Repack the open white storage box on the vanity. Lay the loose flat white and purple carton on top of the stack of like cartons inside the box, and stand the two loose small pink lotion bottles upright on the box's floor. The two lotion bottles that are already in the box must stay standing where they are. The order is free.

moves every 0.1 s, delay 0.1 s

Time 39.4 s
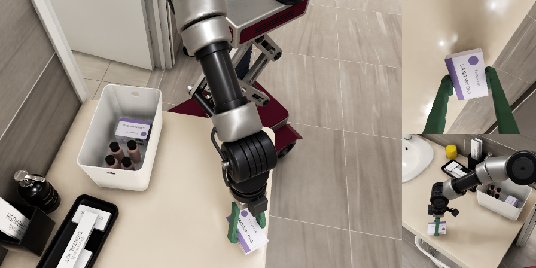C556 R525682306509598481591500541058e501571391

R487489516501518501500e488491507
R482487519500519500500e487485509
R479485522500519500500
R480486523501518500500
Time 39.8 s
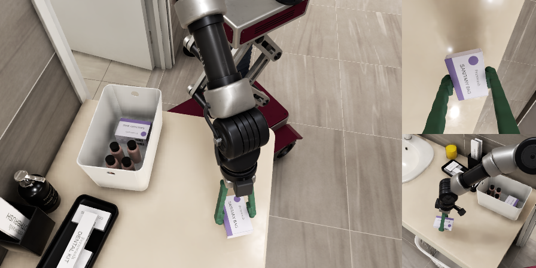C556 R518677313503598480599500514058e499559395

R481487522501519501500
R481487522501519501500
R481486522501519500500
R480486522501518500500
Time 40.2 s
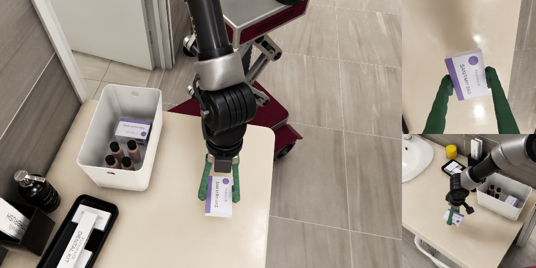C556 R509671322498598480599500486058e500547401

R479486522500519501500
R480486522500519501500
R481486522501519501500
R480487522501519500500
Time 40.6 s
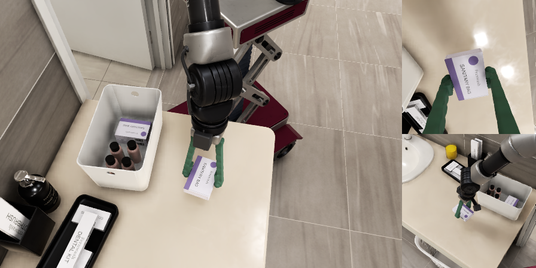C556 R499665332492598482591500458058e501537407

R480487523501519500500
R480487523500519501500
R481486522500518501500e488496508
R481487521501518501500
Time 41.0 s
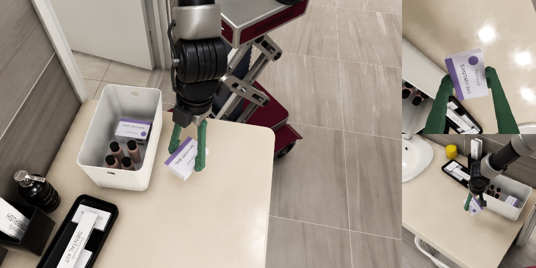C556 R490660341487598484576500435058e502530413

R481488521501519500500
R483489520501519500500
R485490519501519501500
R485492517500519501500
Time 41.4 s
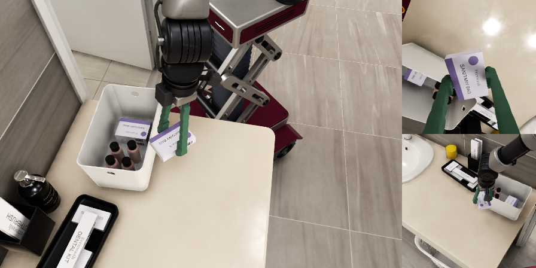C556 R482655349484598490554500416058e503525417

R485494517500519501500
R482495520500519500500
R478495525500519500500
R474497529501519501500
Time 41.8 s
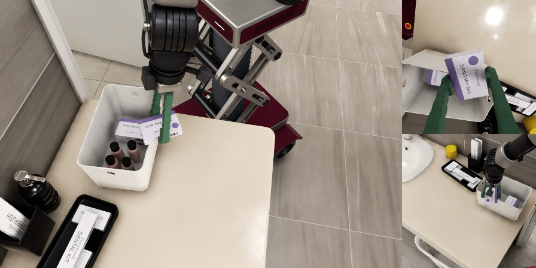C556 R474653358481598494528500404058e503522420

R474499529501518501500
R476502527501518500500
R477504526500519500500
R479505524500518501500
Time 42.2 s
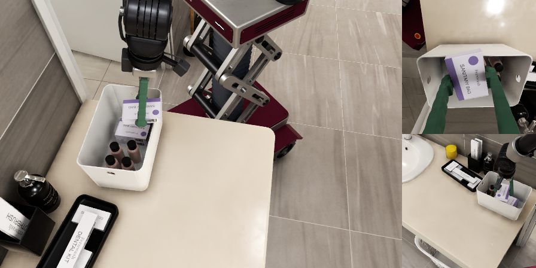C556 R462654370481598500500500400058e500521423

R485504519500514501500
R490503514501511501500
R494501508501506501500
hold
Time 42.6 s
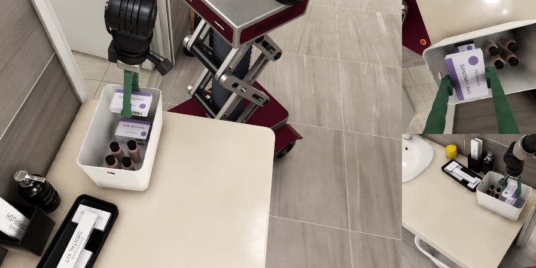C556 R457655376480598504483501401058e499521423

R502499501500500500500
R502499500
R501501501
R498509502e480516492
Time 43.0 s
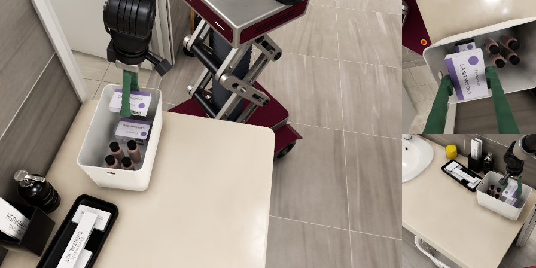C556 R457656376480598504483501401058e499521423

R495518504e477522488
R493528504e477528482
R494536503499499500500e478533477
R497539502e480536475
